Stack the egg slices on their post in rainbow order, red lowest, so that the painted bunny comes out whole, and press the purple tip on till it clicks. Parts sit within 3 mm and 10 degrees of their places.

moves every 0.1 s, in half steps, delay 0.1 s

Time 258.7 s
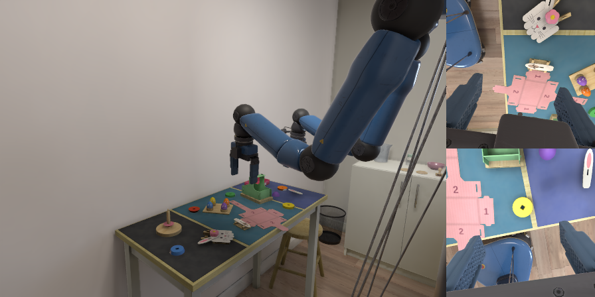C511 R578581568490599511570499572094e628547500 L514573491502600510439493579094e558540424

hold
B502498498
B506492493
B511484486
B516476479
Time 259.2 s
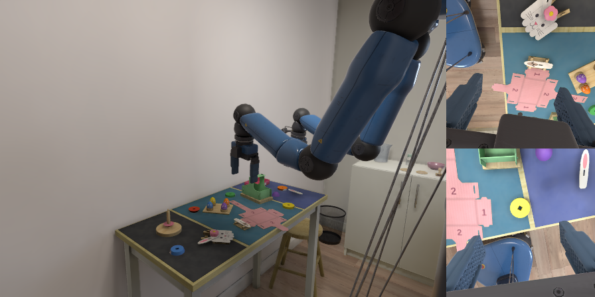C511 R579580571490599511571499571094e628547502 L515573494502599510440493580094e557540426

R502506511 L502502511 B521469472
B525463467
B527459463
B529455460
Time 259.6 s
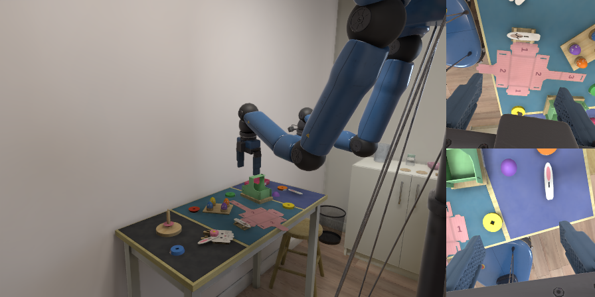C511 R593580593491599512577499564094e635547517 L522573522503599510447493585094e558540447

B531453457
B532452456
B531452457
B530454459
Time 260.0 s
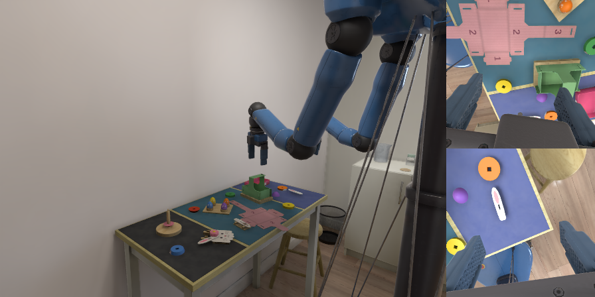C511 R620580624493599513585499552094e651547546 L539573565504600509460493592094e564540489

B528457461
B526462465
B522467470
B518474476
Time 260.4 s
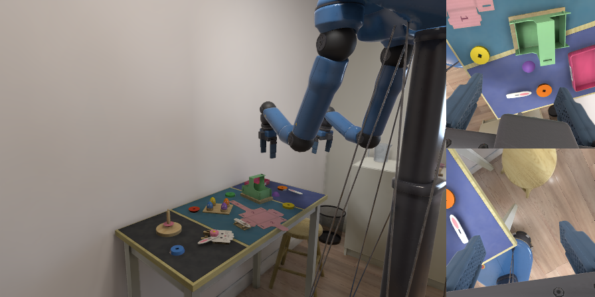C511 R643581646494599513591500542094e665547563 L556574596505600508471494595094e572540517

B513481482
B508489489
hold
hold
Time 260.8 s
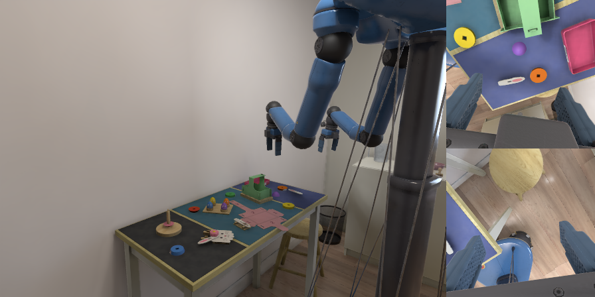C511 R651581652495599513592500539094e670547569 L562574605505600508474494596094e576540526

hold
hold
hold
hold
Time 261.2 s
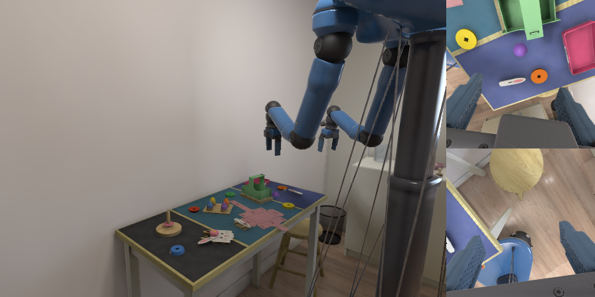C511 R650580650495599514592499539094e670547568 L561573603505599509474493596094e576540525

L496500501500500502500 B500500500
L483500492501502506500
L465500482501504513500
L450500476502506517500
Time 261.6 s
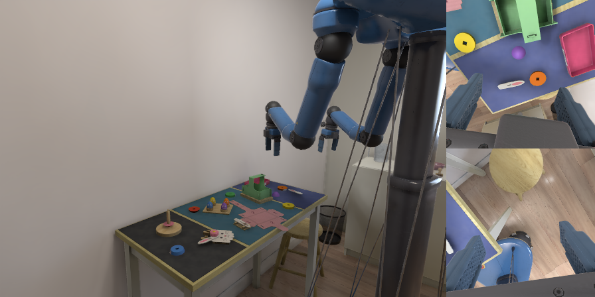C511 R651581651495599513592499539094e670547568 L559574603502600509475492597094e575541524

L435500471501508521500
L421502467500508527500
L408502462501510531500
L399500458501512531500
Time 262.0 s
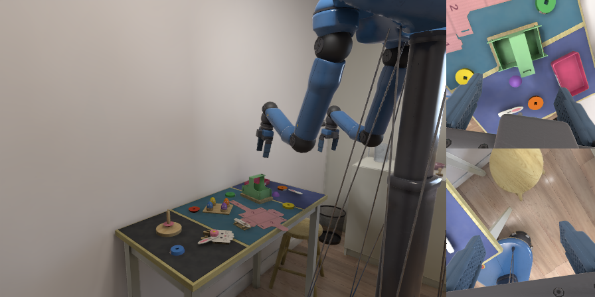C511 R650581651495599514592499539094e670547568 L541574595482598510485487598094e574544517

L395500455500512529500
L396500453498510528500
L396500453496510526500
L398500454497512524500
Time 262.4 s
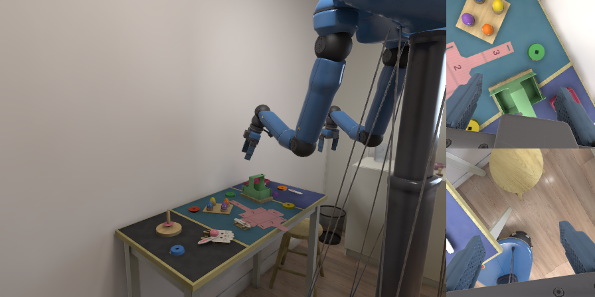C511 R650580651495599514592499539094e670547568 L521574586465593511495486599094e573545512

L399500456495512523500
L399500456495512521481
L400502454494512517500
L400500454494512515500
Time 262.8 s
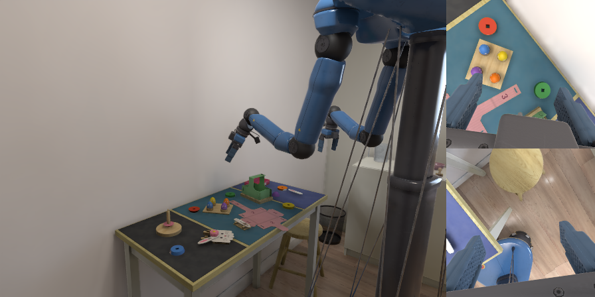C511 R650581651495599514592499539094e670547568 L495574575451587512507490599094e569546506

L399500456495510513500
L402502455493510511500
L411500459494510509500
L420500465494510507500
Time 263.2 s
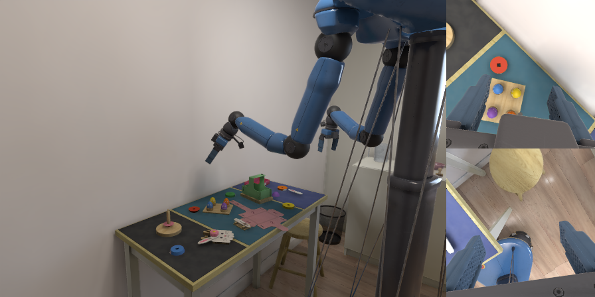C511 R650580651495599514592499539094e670547568 L474575565445583512516496599075e563545505

L435500471495508505500
L450500478495506503500
L467500484498504501500
L479498491500502502500
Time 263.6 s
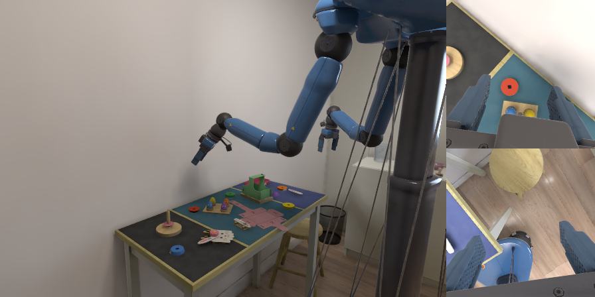C511 R650580651495599514592499539094e670547568 L463575560444582512521500598075e559544506

hold
hold
hold
hold
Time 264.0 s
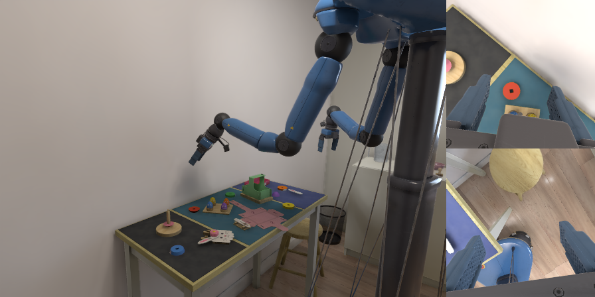C511 R650581651495599514592499539094e670547568 L461575559444582512521500598075e557543506

L500500500
R500504500 L500506498
R500514500e500516500 L500516498e500516500
R500526498e500530500 L500526500e498530501
R500536498e500540500 L500534502e498538501
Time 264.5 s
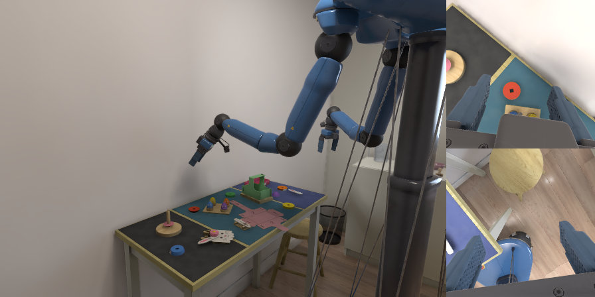C511 R650583651495599514592499539094e670550568 L461578559444582512521500598075e557547506

R500544500e500540500 L500542502e500540500
R500554500e500542498 L500552500e500542498
R500548500e500542498 L500548498e500542500
R500542500e500542500 L500544498e500542500
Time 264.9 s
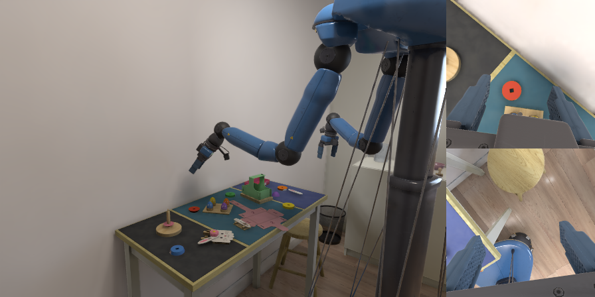C511 R650594651495599513592499539094e670559568 L461588559444582512521500598075e558556505

R500540500e500542500 L500540500e500540500
R500538500e500540500 L500538500e500540502
R500538500e500540500 L500538500e500540500
R500540500e500540500 L500540500e500540500
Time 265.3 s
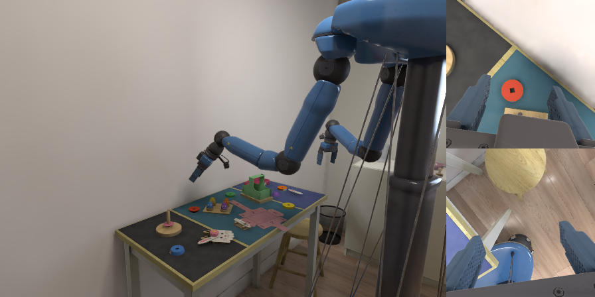C511 R650601651495599514592499539094e670566568 L461596559444582512521500598075e557563506

R500538500e500540500 L500538500e500540500
R500538500e500540500 L500538498e500540500
R500540500e500540500 L500540498e500540500
R500540498e500540498 L502540500e500540500
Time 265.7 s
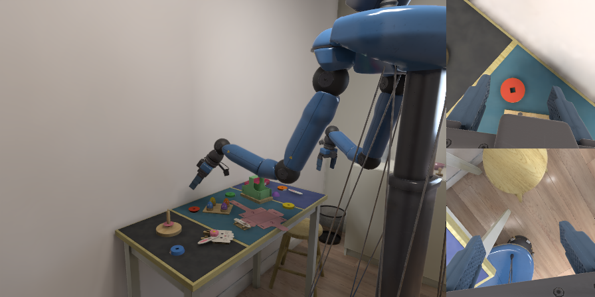C511 R650611651495599514592499539094e670577568 L461606559444582512521500598075e558574505

R500540498e500540500 L502538500e500540502
R500538500e500540500 L500538500e498540501
R500538500e500540502 L500538500e498540501
R500538500e500540500 L500538500e498540501
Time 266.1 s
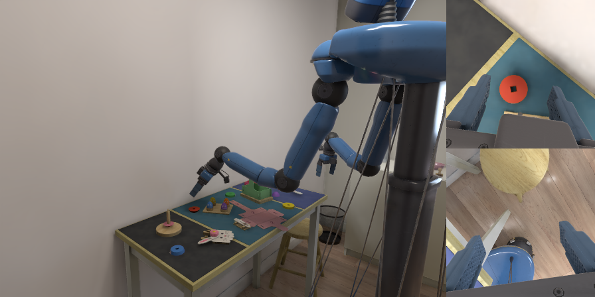C511 R650620651495599514592499539094e670586568 L461615559444582512521500598075e558583506

R502538500e500540500 L500538500e500540500
R502536500e500540500 L500536500e500540500
R500530500e500540502 L500530500e498540501
R500520500e499532504 L500520500e498530501
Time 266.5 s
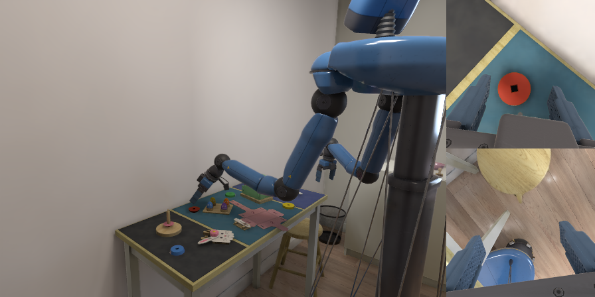C511 R650629651495599514592499539094e670595568 L461623559444582512521500598075e557591506

R500508500 L500508500
hold
hold
hold
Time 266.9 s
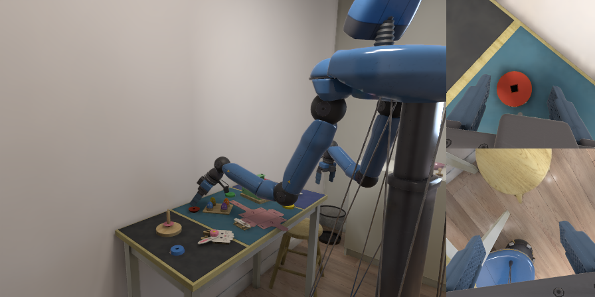C511 R650630651495599514592499539094e670596568 L461624560444582512521500598075e557593506

hold
L496504499499494498500
L493508496499486496500
L489514495499476494500
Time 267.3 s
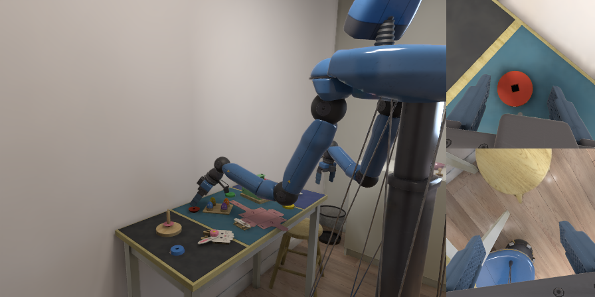C511 R650630651495599514592499539094e670596568 L461625559444582511519500598075e557593506

L485520494499470494500
L486528497499470494500
L493532496499472494475
L497524497499482496500
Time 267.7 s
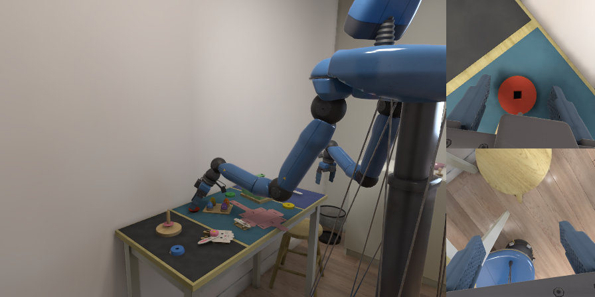C511 R650630651495599514592499539094e670596568 L458629558447585500499500600075e552590510

L499514498
L500506500500498500500
hold
hold
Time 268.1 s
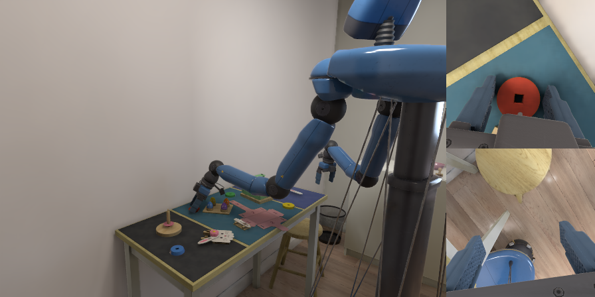C511 R650630651495599514592499539094e670596568 L458633558449586495490501600054e551589512

L500500500
hold
L500500500500500500496
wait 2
L500490498500504500500
L499480496500508500500
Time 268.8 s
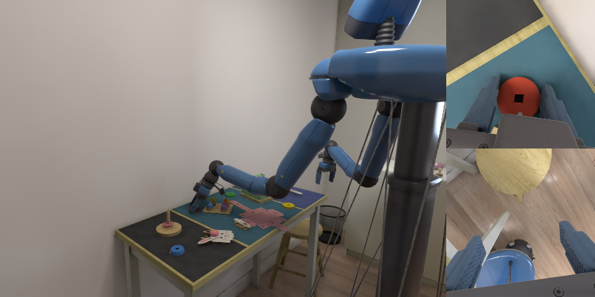C511 R650630651495599514592499539094e670596568 L458633558449586495491501600053e550589512

L495466487500514498500
L489452477500520500500
L482444461500528500500
L475442447500532500500
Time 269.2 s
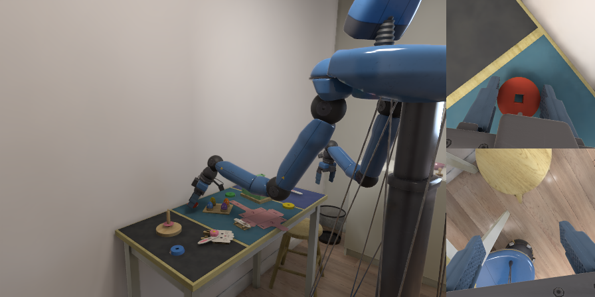C511 R650630651495599514592499539094e670596568 L455623553449586503507500600053e550590508

L471442438500532500500
L472446436500534500500
L470450434500534500500
L471454432498534500500
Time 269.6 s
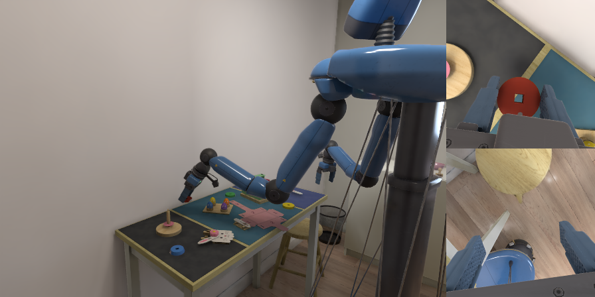C511 R650630651495599514592499539094e670596568 L450612541451586515529500596053e548590503

L469456429498534500500
L469460429500534500500
L468468425500534500500
L470480425500532502500
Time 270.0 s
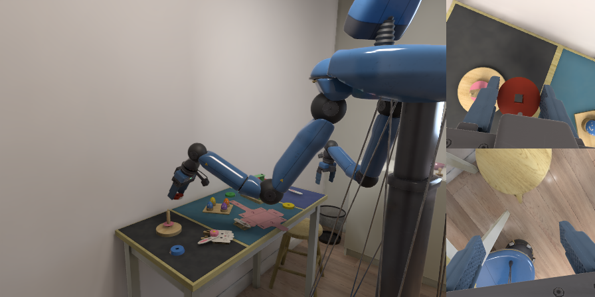C511 R650630651495599514592499539094e670596568 L442603523458586528556500583053e538587494

L475500439500528502500
L482520455500524500500
L491526477500516500500
L497522493500510500500
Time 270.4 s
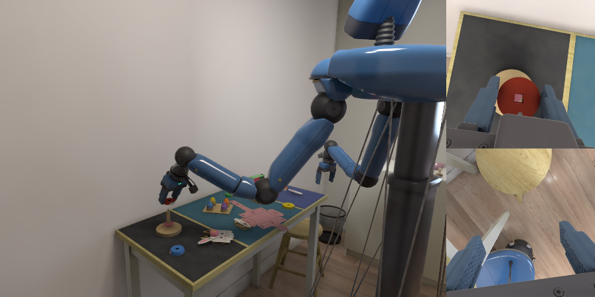C511 R650630651495599514592499539094e670596568 L438605513463586536570500572053e534584488

L500512498
L500502500
hold
hold
L499504498500492500500
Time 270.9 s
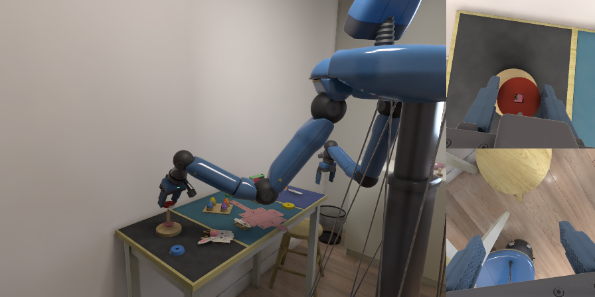C511 R650630651495599514592499539094e670596568 L438607513464586536571500570053e534584488

L497508493500482500500
L497510493500478500500
L497510495500478502500
L499510498
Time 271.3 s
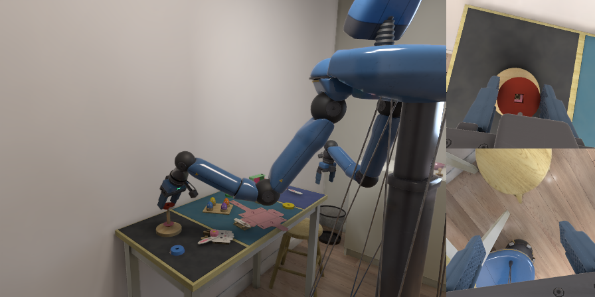C511 R650630651495599514592499539094e670596568 L437608512460586532563500577053e536586488

L500512500500496500500
L502518500
L500524500
L500534500
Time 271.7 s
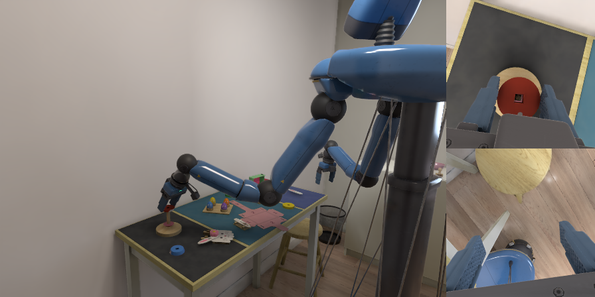C511 R650630651495599514592499539094e670596568 L437611512458586530559501581053e538587489

L502544499
L500546500
L500544500
L500534500
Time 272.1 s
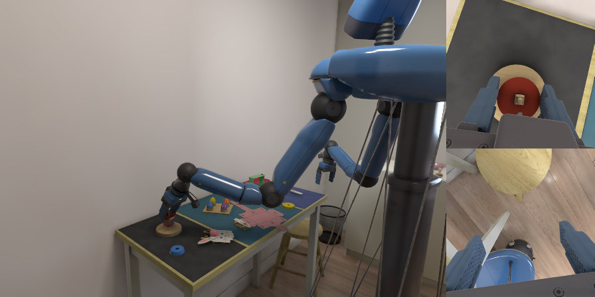C511 R650630651495599514592499539094e670596568 L437620512458586530559501581053e540588489

L500520500500500500525
L500508500
hold
hold
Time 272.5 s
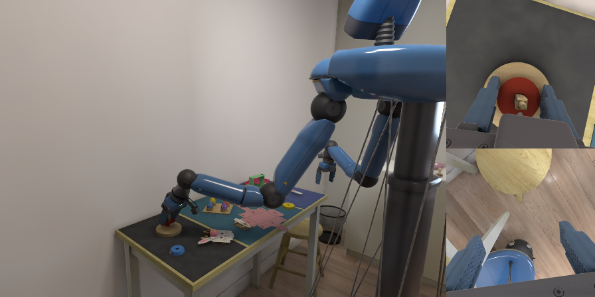C511 R650630651495599514592499539094e670596568 L437626512458586530559501581053e540588489

hold
hold
hold
hold
L505488497
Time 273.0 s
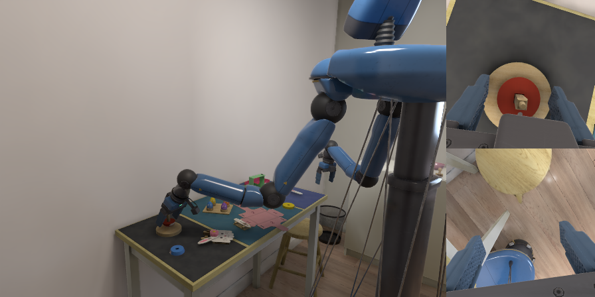C511 R650630651495599514592499539094e670596568 L437626512458586530559501581078e540588489

L510474494
L518454494
L528434496
L544420504500502500500
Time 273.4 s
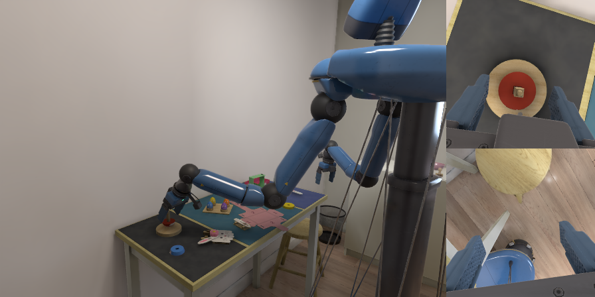C511 R650630651495599514592499539094e670596568 L441616511458586530559501581078e542589488

L562420516500504500500
L575430530500504500500
L581440541500504500500
L585454550500504500500
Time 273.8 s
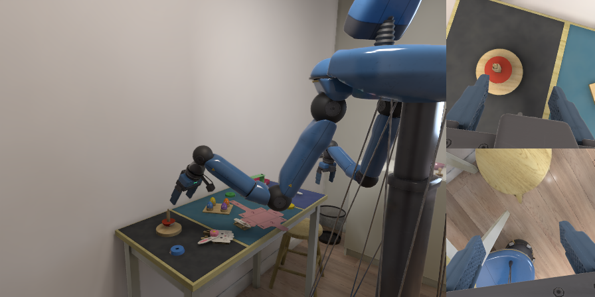C511 R650630651495599514592499539094e670596568 L456600516458585531561501580078e548592490

L590464556500506498500
L591472560500506498500
L588480562500506500500
L589486566502508500500
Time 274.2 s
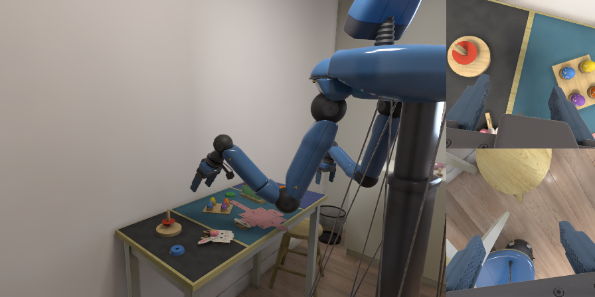C511 R650630651495599514592499539094e670596568 L473594527459585532563501578078e555595493

L589490568502508499500
L589494568500508498500
L589496568500508500500
L589500570502510500500
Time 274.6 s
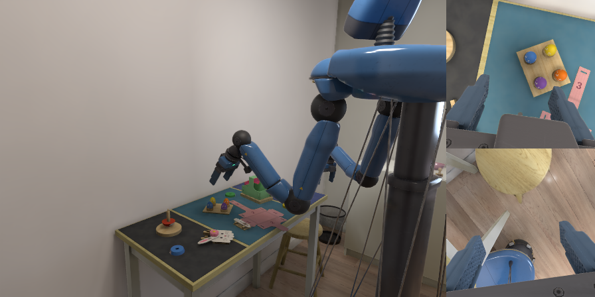C511 R650630651495599514592499539094e670596568 L493592542460585534567501574078e565597495

L587502569502510500500
L587504569502510500500
L586506571502510499500
L586508571500510498500
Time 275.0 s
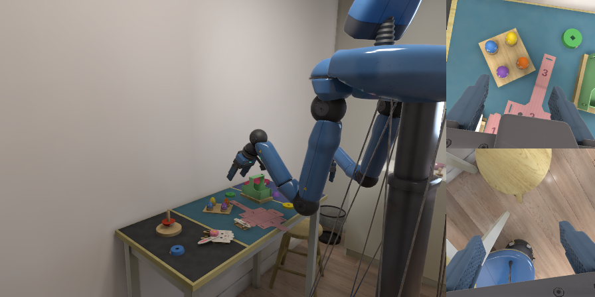C511 R650630651495599514592499539094e670596568 L514593559463585538573501569078e575599495

L584508571500510500500
L584510571502512500500
L584512571502512499500
L584512571502512499500
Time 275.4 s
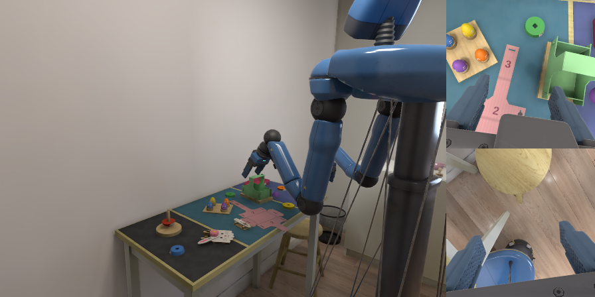C511 R650630651495599514592499539094e670596568 L531594573465584541577501563078e578599497

L584512573502512500500
L583514575502512500500
L581518574502514500500
L579520574502514500500
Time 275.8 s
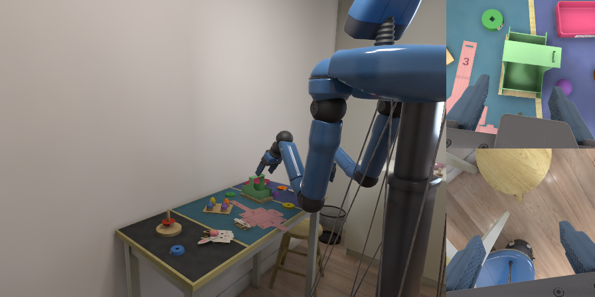C511 R650630651495599514592499539094e670596568 L549598589468584544582501557078e581598501

L579520574502514499500
L579524576502514499500
L577528577502514500500
L572534578502514500500
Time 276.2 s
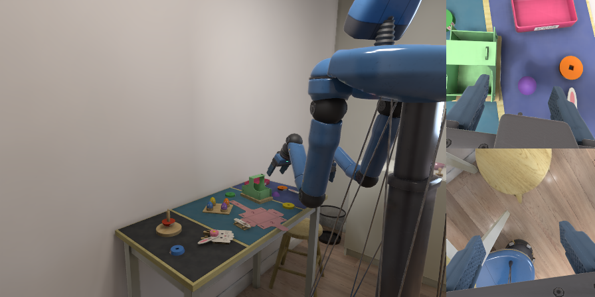C511 R650630651495599514592499539094e670596568 L567603606473583548588501548078e584597508

L568540577502516499500
L560548578502516499500
L548556575502516500500
L530562564502514500500
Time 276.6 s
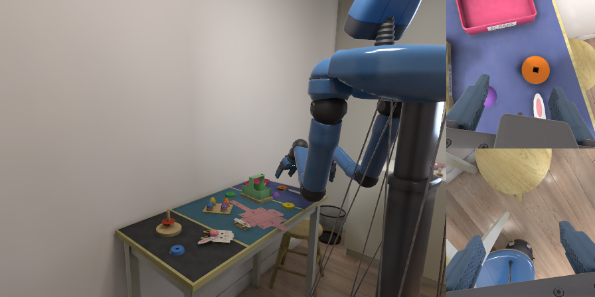C511 R650630651495599514592499539094e670596568 L582614624479583552593501536078e588593519

L513560550502512499500
L501546531502508499500
L496530518502506499500
L494514507
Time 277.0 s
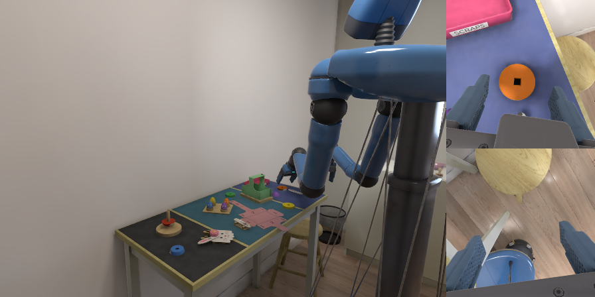C511 R650630651495599514592499539094e670596568 L584624632482582554595500531078e588592522

hold
hold
hold
L494506509
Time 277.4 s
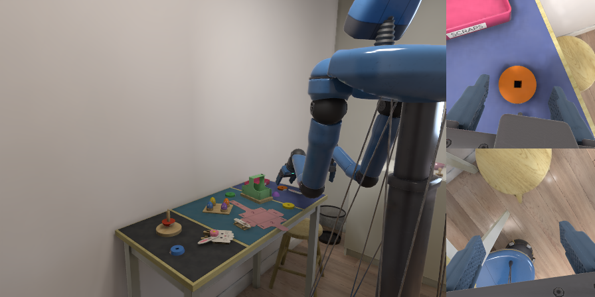C511 R650630651495599514592499539094e670596568 L584625633483582555595500530078e588592522

L492516519
L491528522
L492534519500500500476
L493528511
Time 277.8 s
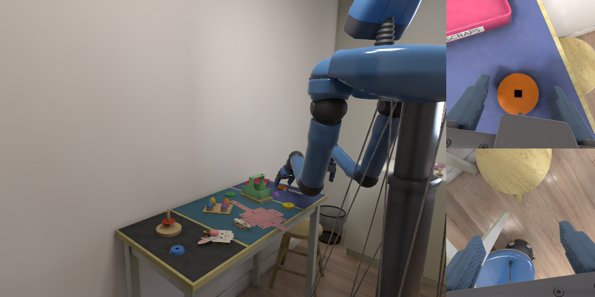C511 R650630651495599514592499539094e670596568 L582630636483582555595500530078e587591525

L497518503
hold
hold
hold
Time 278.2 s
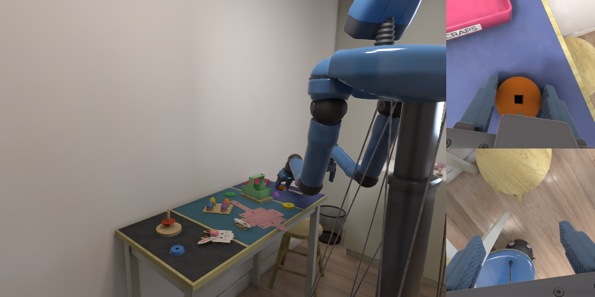C511 R650630651495599514592499539094e670596568 L581633637483582555595500530057e587590526

L501490496
L501476494500498500496
L499452487500496500500
L495432478500494502500
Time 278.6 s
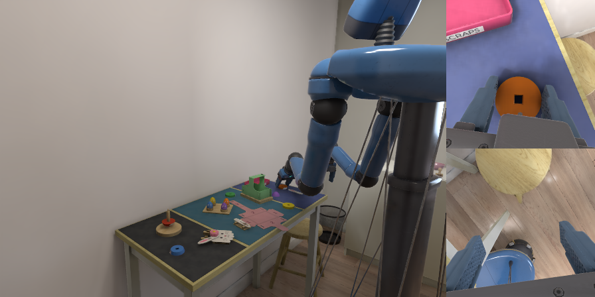C511 R650630651495599514592499539094e670596568 L582629636482582555595500531057e587591525

L485418468500492502500
L475412459498492500500
L462416450498492500500
L450424443500490500500
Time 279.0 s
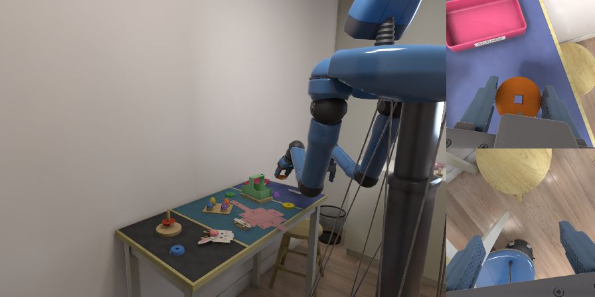C511 R650630651495599514592499539094e670596568 L578611629480582553593500536057e587592523

L441436437500490500500
L433446433500490500500
L427458432500492502500
L424466431498492501500
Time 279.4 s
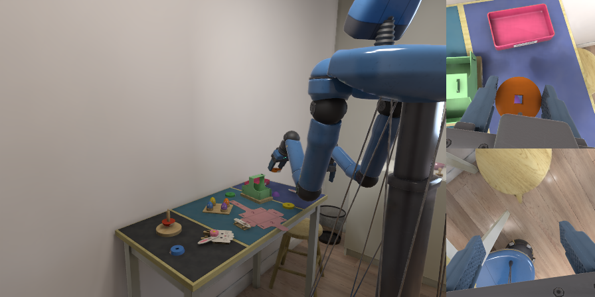C511 R650630651495599514592499539094e670596568 L564598615476582552591500542057e583594518

L420474430498490500500
L418480430500490500500
L418488430500490502500
L417492432500490502500
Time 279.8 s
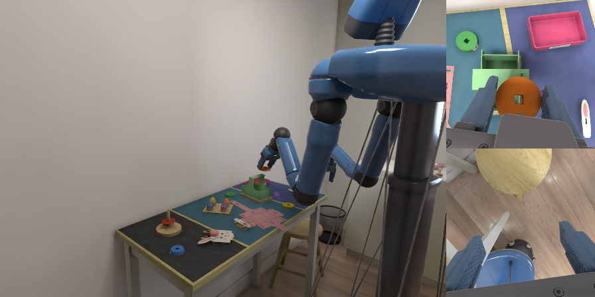C511 R650630651495599514592499539094e670596568 L547593599473582550588500548057e579596512

L415496431500490500500
L415500431500492500500
L417502432500492502500
L417504434500490502500
